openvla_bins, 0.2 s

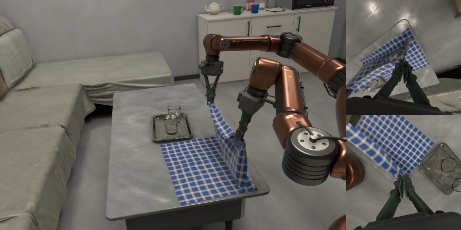R 182 -78 1392, 0 95 32, -90 -14 41, 2. L 251 71 1073, -16 80 58, -62 38 -69, 2. Camera 786, -7 -90 -43

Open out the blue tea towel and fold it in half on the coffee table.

128 122 123 128 126 127 0 128 122 123 128 130 129 0
